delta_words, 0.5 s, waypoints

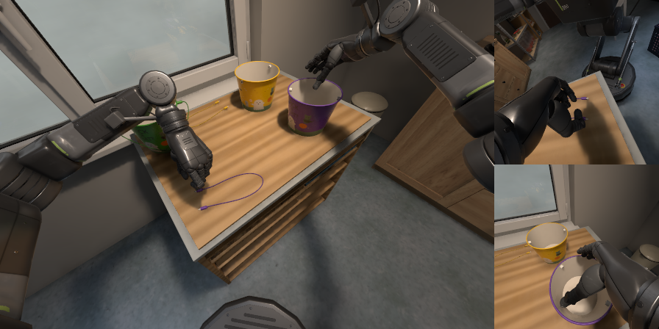R 186 263 543, -57 82 3, 6 0 100, 96, tips 15 -12 123, 21 106 124, 4 107 125, -12 108 122, -28 105 102. L -161 383 249, -15 98 -15, -72 0 70, 8, tips 18 -31 106, 18 -64 107, 6 -43 74, -10 -40 66, -21 -39 59. Base. Head 9 34. Camera 460, -3 78 62, 100 4 0

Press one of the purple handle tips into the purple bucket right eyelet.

R down 1 tipaway 0t500500501i500500500m500499500r500500499l500500500 L right 38 down 40 near 24 tipnear 1 cw 19 tipleft 1 open 2t500501500i500499500m500500500r500500500l500500500 B500500500
